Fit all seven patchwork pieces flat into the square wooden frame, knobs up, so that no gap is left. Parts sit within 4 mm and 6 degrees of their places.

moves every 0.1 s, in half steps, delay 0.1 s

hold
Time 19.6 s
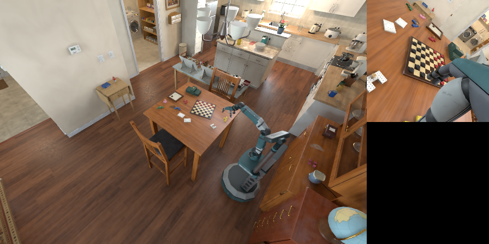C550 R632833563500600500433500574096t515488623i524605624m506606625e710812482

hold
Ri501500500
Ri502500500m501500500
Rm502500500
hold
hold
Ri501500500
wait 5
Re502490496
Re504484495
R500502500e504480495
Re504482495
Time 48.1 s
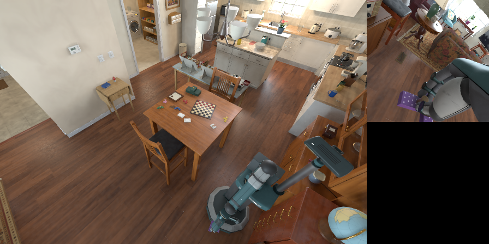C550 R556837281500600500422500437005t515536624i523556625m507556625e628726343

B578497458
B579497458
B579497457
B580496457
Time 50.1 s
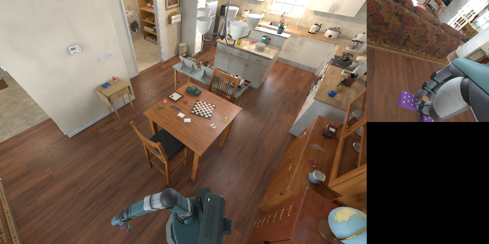C550 R386838290500600500400500491005t515536624i523556625m507556625e480726302

B550499476
B547499478
B544499479
B540499480
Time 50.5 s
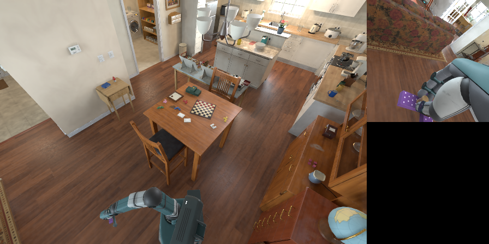C550 R364838299500600500400500499005t515536624i523556625m507556625e459726303

B536499483
R502498499 B532499485
B529500487
B525500490
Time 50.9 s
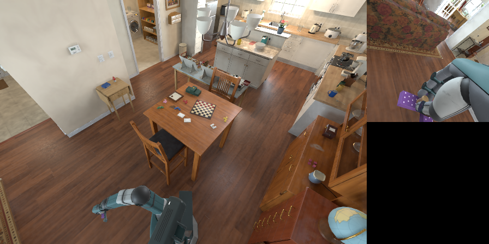C550 R348837307500600500400500505005t515536624i523556625m507556625e443726305

B521500491
B517500491
B513500493
B509500494
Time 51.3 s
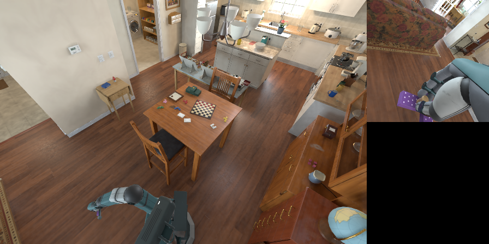C550 R339837311500600500400500508005t515536624i523556625m507556625e434726307

B505500496
hold
hold
hold
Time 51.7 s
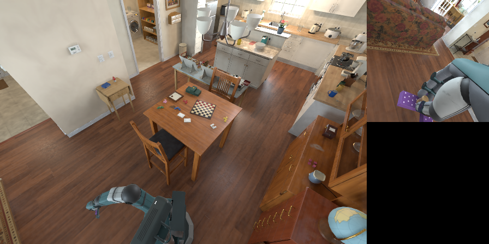C550 R337837312500600500400500509005t515536624i523556625m507556625e432726307

hold
hold
hold
B503500499
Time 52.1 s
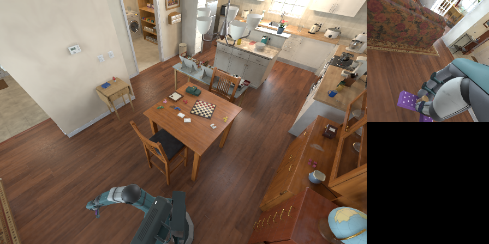C550 R337837312500600500400500509005t515536624i523556625m507556625e432726307

B507500497
B512500494
B515500492
B519500491
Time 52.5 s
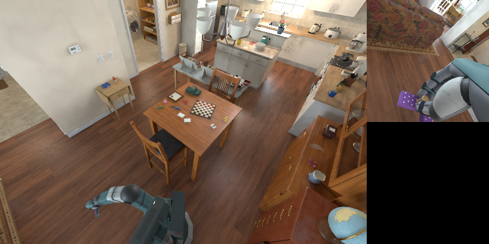C550 R334837314500600500401500510005t515536624i523556625m507556625e429726308

B523500489
B527500486
B530500483
B534500481
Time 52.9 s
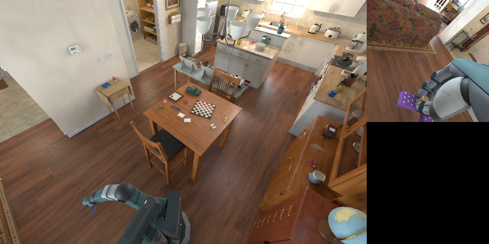C550 R326837319500600500401500514005t515536624i523556625m507556625e420726310

B538499479
B541499476
B544499474
R499500503 B548499473
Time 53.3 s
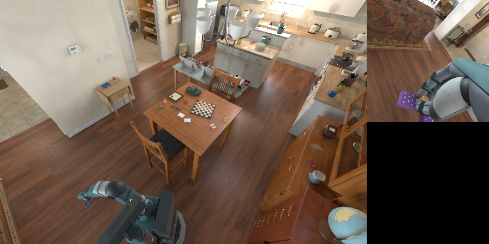C550 R312837330500600500402500520005t515536624i523556625m507556625e405726314

B551499471
B554499469
B557498466
B560498464
